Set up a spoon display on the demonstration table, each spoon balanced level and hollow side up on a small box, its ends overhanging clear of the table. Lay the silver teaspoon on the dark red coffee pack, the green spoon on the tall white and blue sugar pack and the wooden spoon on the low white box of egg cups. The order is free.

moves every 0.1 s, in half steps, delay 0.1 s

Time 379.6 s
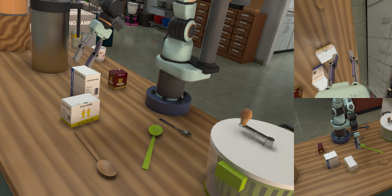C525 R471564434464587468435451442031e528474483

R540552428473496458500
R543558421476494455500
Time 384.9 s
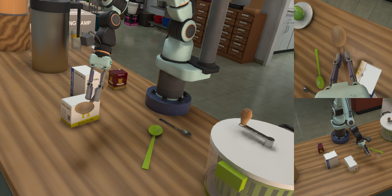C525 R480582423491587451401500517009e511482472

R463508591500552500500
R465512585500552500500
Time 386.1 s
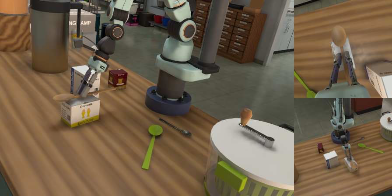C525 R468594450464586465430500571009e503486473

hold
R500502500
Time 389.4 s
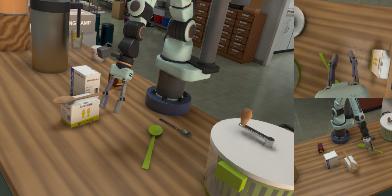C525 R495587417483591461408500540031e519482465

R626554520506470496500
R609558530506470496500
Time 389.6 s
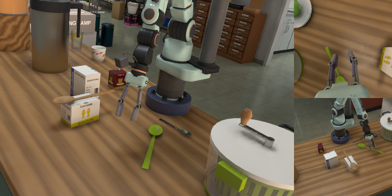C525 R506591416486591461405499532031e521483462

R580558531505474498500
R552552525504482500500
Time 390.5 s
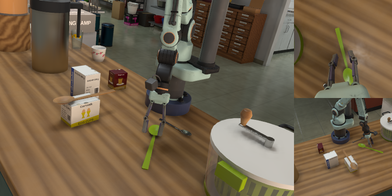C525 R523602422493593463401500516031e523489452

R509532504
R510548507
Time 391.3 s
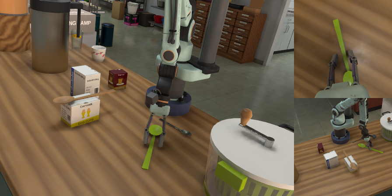C525 R525612424493593463401500516031e521498442

hold
hold
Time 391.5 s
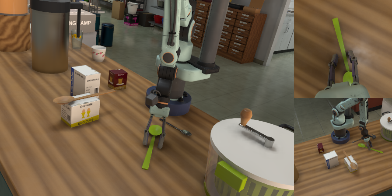C525 R525613424494593463401500516031e520499441

hold
R500502500500500500469
hold
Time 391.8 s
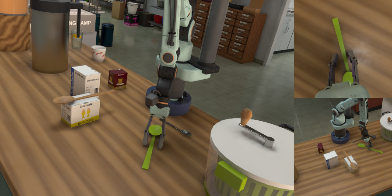C525 R525613424494593463401500516031e520499441

hold
hold
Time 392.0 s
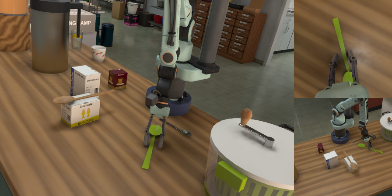C525 R525613424494593463401500516023e520499441

hold
hold
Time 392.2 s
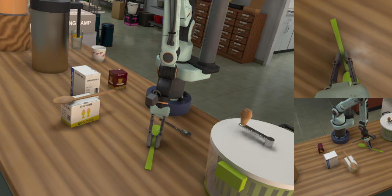C525 R525613424494593463401500516010e520499441

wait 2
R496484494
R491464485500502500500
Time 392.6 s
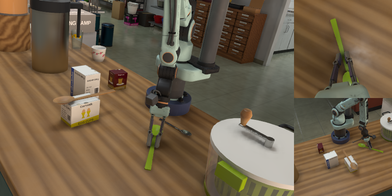C525 R525613424494593463401500516010e520499442

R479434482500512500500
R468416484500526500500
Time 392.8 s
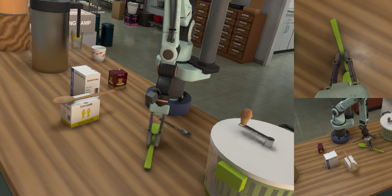C525 R524610423494593463401500517010e521497443

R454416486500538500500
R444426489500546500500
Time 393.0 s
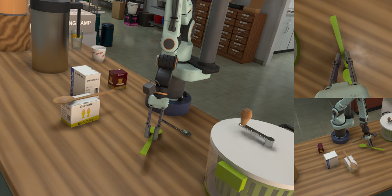C525 R521603421491593463403500524011e522491449

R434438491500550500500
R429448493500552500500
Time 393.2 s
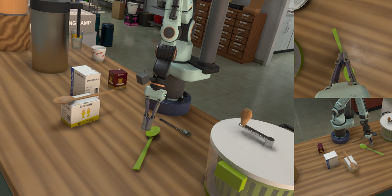C525 R517598420486593465407500536000e524486455

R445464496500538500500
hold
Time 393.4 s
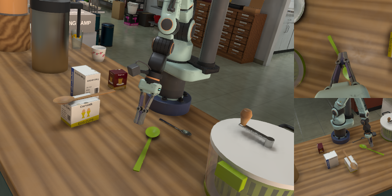C525 R511594420482593467413500549000e525484458

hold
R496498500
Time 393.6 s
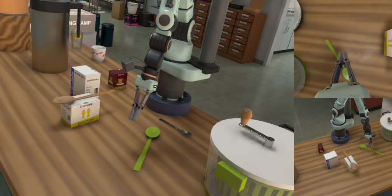C525 R509592420480593468416500554000e525483460

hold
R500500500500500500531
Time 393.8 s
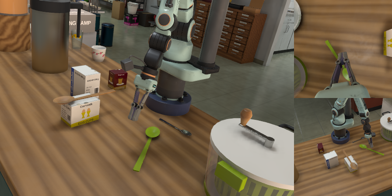C525 R508592420480593468416500554000e525483460

R501510492500498500500
R500522480500494500500
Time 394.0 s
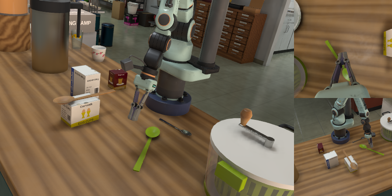C525 R508592420480593468416500554001e525483460

R503532458500484500500
R510534437500474500500
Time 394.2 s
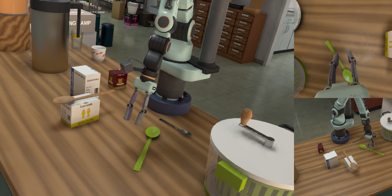C525 R508594418480593468415500553031e524484459

R530532452500466500500
R555532494500462500500
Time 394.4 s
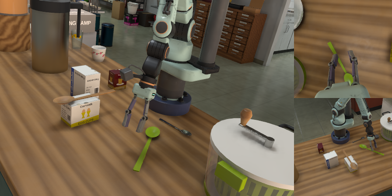C525 R509597413483593467411500546031e523486455

R566540540500462500500
R565550570500466500500
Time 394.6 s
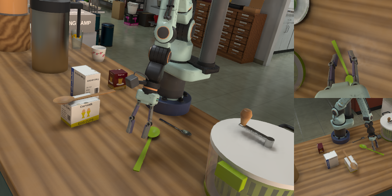C525 R514599412486593465407500537031e522488453

R549560572500474500500
R532562557
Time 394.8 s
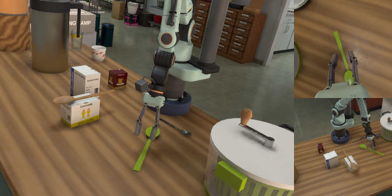C525 R519603418489593464404500528031e523490451

R516554538
R507542523
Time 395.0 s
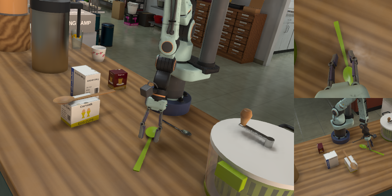C525 R521608423491593464403500524031e521493447

R504528515
R502518510
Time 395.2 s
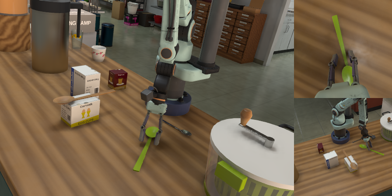C525 R522612424491593463403500523031e520497444

R502510505
R501506503
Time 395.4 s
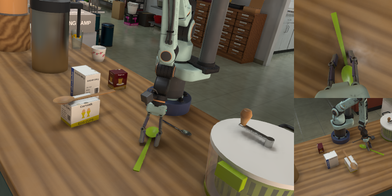C525 R522613425491593464403500523031e520499442

hold
hold
R500502500500500500469
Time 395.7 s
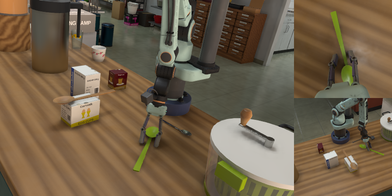C525 R522613425491593463403500523031e520499442

hold
hold
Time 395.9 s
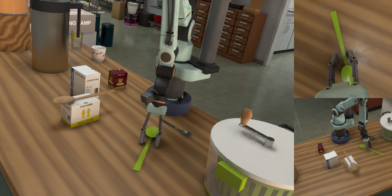C525 R522613425491593463403500523031e520499442

hold
hold
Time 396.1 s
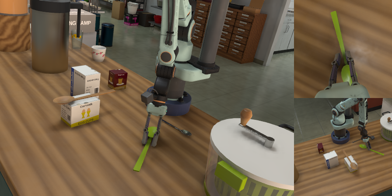C525 R522613425491593463403500523010e520499442

hold
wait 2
R497486492
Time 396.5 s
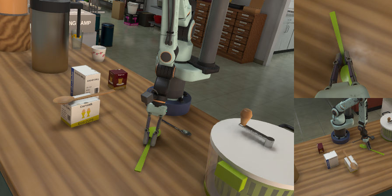C525 R522613425491593463403500523009e520499442

R492464483500502500500
R482436481500512500500
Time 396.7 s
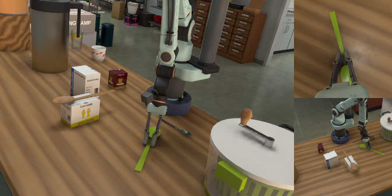C525 R522613425491593464403500523009e520499442

R470416485500524500500
R457416488500536500500
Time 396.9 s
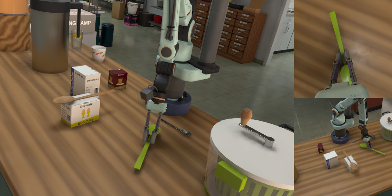C525 R521609424491593464403500525009e521495446

R448424490500544500500
R438438492500550500500
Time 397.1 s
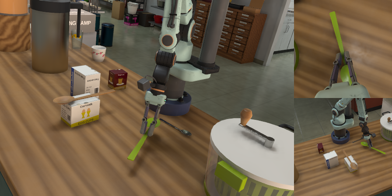C525 R518602423488593465406500533009e523488452

R430446496500552500500
R424452499500552500500
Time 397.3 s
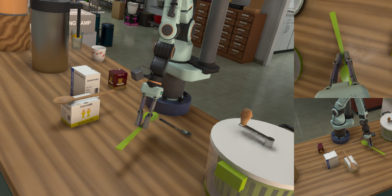C525 R513597422483593467411500545009e524485457

R420454504500552500500
R412458512500552500500
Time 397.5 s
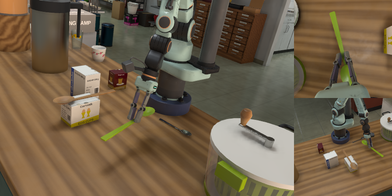C525 R508593422479593469418500557009e525483460

R409460519500552500500
R405464528500550500500
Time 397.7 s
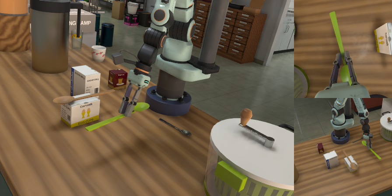C525 R501589422475593473427500569009e524481463

R405466537499550502500
R405470548499552502500
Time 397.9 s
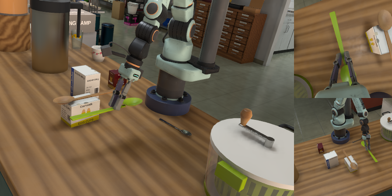C525 R494586424471593477438500578009e523480465

R405472557500552500500
R409476567500552500500
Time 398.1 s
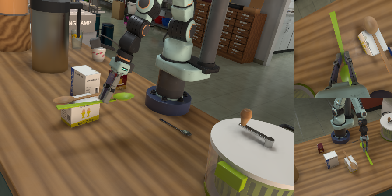C525 R486584427468593481449500586009e522480467

R415476574500552500500
R423480582500552500500
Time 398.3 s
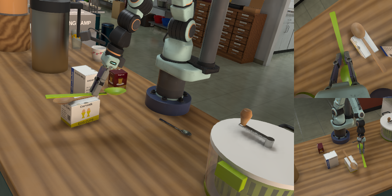C525 R478582432466593486462500592009e521480469

R428482589502552501500
R439484594502550501500
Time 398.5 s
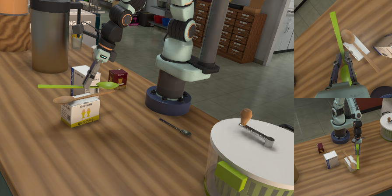C525 R472580439464593491476500597009e520479471

R449486598500550500500
R459488600500550500500
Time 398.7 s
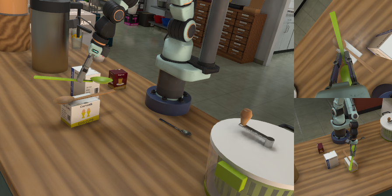C525 R467579446463593496490500599009e519479473

R468490599500552500500
R476492599500552500500
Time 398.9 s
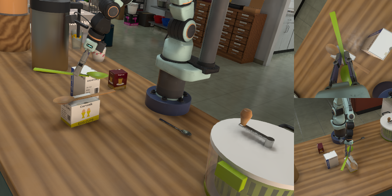C525 R463578454463593501503500600009e518478475

R484494596500552500500
R493496591500552500500
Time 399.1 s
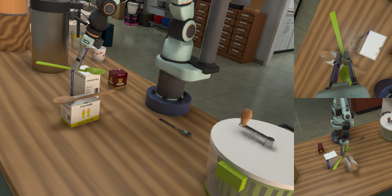C525 R461577462463593506518500598009e518478477

R500498585502552501500
R505500579502552501500
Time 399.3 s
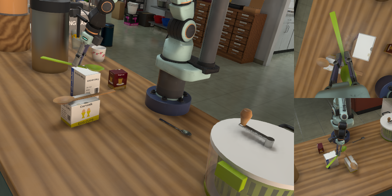C525 R460577469465593511531500595009e518478478

R509502569500550500500
R511504564500550500500
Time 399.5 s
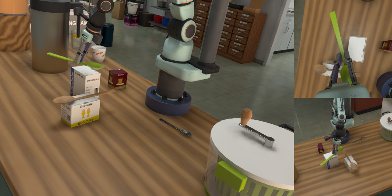C525 R460577476467593517545500589009e518477479

R514508558500548500500
R513524545500538500500
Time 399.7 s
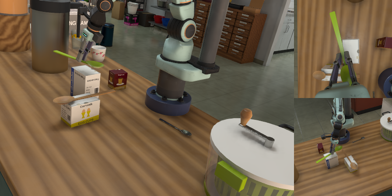C525 R461577481469593521557500582009e517477480

R511538531500526500500
R506544516500514500500
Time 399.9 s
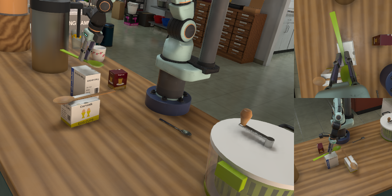C525 R462578485472593525566500575009e516478480

R503540508
R501528503
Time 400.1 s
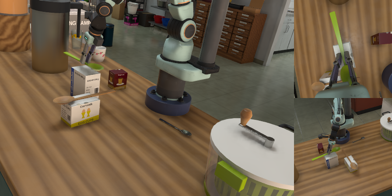C525 R463582487473593526570500571009e513479479

R500518500
R500510500
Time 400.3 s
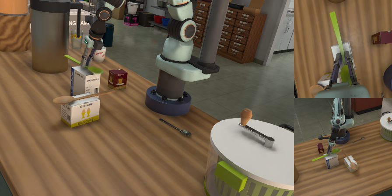C525 R463584487474593526571500570009e511480477

hold
hold
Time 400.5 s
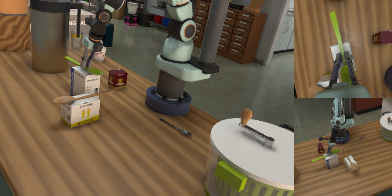C525 R463585487474593526571500570009e510481477

hold
R500500500500500500522
hold
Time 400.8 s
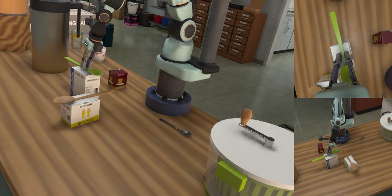C525 R463586487474593526571500571009e510481477

hold
hold
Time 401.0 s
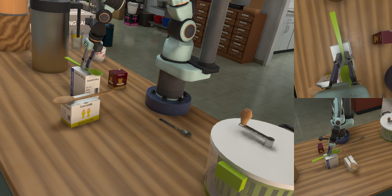C525 R463586487474593526571500571014e510481477

hold
hold
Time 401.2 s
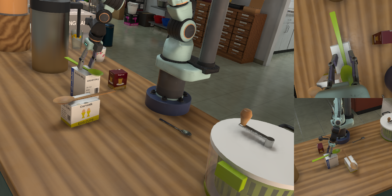C525 R463586487474593526571500571031e510481477

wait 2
R501480498
R503458493
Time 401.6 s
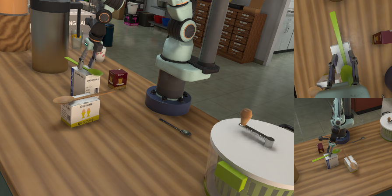C525 R463586487474593526571500571031e510481477

R515442465502500501500
R531440433
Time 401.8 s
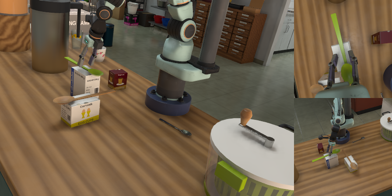C525 R463582487473593526571500571031e512480478

R553452403502498501500
R571466387502498501500
